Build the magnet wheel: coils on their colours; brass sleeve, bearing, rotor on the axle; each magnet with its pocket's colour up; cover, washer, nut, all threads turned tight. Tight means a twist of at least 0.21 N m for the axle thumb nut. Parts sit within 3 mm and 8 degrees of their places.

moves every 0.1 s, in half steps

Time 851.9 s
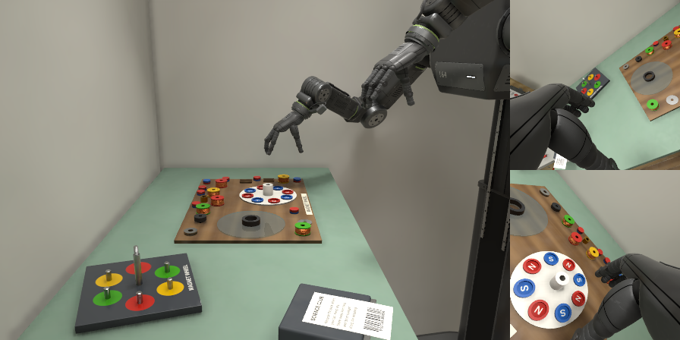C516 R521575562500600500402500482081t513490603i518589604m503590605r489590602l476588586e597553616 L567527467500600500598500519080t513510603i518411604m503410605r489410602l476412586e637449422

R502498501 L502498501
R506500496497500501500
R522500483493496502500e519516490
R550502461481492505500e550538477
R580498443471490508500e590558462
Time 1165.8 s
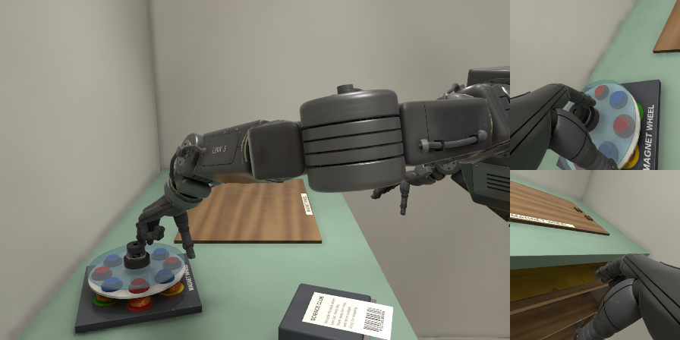C516 R592605531465593497442480579081t513490603i518589604m503590605r489590602l476588586e678603476 L462586423500600500587500451080t513511603i520411604m508407604r492466556l482467550e525523352

L511500455m498510502
L496500451m497508502
L482500452
L471502459m497500500
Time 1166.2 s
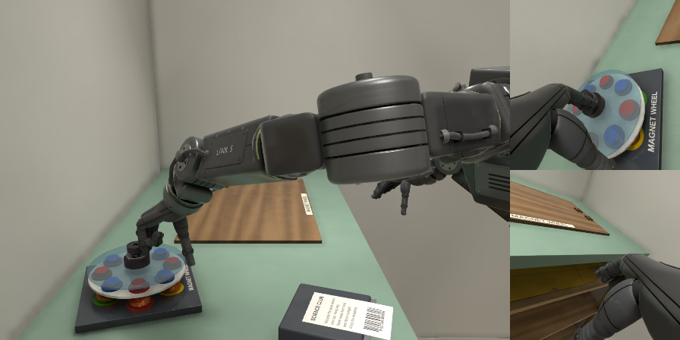C516 R592605531464593497442480579081t513490603i518589604m503590605r489590602l476588586e677603476 L462585416500600500587500451080t513511603i520411604m507417607r492466556l482467550e528520349

L465502469m496498499
L462500481m499495499
L465498486i499496499m500495499
L468498488i499494498
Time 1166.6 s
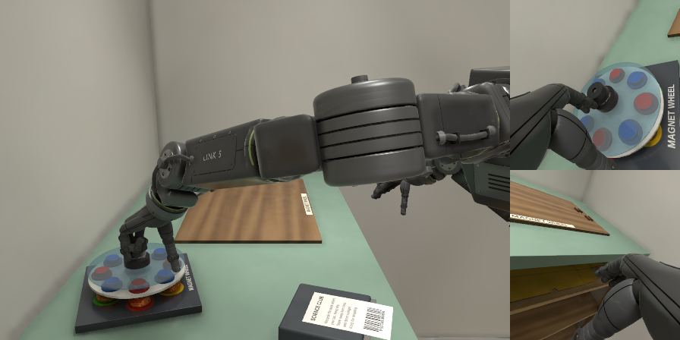C516 R592605531464593497442480579081t513490603i518589604m503590605r489590602l476588586e677603476 L456586412500600500588500452080t513511603i520416606m505412605r492466556l482467550e527520350

L473498498i500492497
L479496509
L490496520i500499500
L501496526
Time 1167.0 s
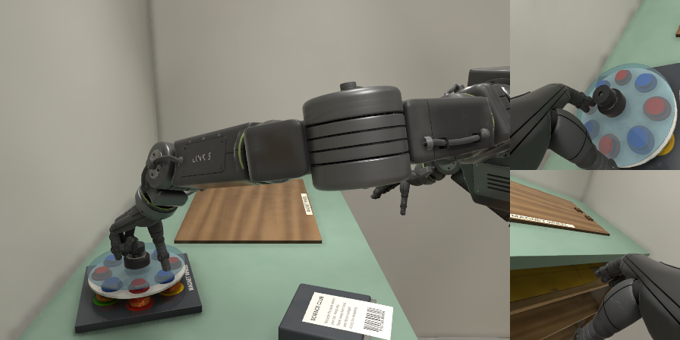C516 R592605531465593497442480579081t513490603i518589604m503590605r489590602l476588586e677603476 L453586413500600500588500452080t513511603i519411604m505411605r492466556l482467550e526522352

L505498532
L506498539
L512498546
L519498550i505500500
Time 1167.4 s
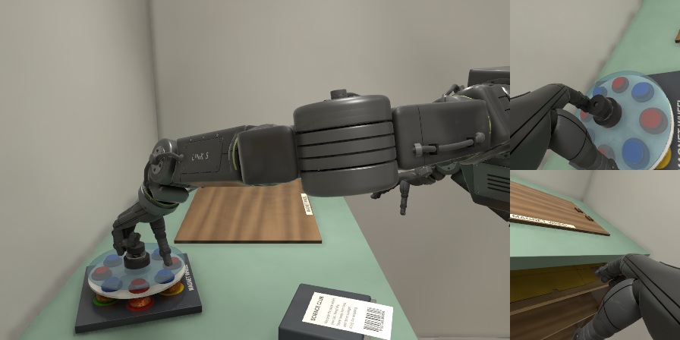C516 R592605530465593497441480579081t513490603i518589604m503590605r489590602l476588586e677603477 L453586418500600500588500453080t513511603i516407602m505411605r492466556l482467550e524524353

L532498545
L538498534i504505502
L537498527i503504502
L526498521i500501501m502504501
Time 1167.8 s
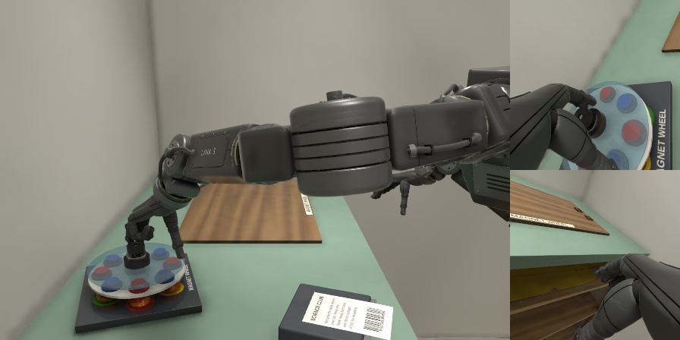C516 R592605531465593497442480579081t513490603i518589604m503590605r489590602l476588586e678603476 L457586424500600500588500452080t513511603i522411604m504406604r492466556l482467550e523524355

L498498510i499500500m502506501
L472498493m501506501
L458498471m500502500
L460498450m499500500
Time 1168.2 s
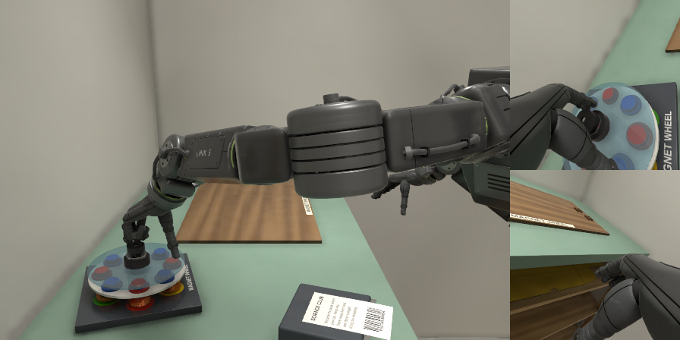C516 R592605531465593497442480579081t513490603i518589604m503590605r489590602l476588586e677603476 L453586423500600500588500452080t513511603i520413605m506411605r492466556l482467550e522525356

L477498437m499499500
L498498435
L510498457
L515498484i498502501
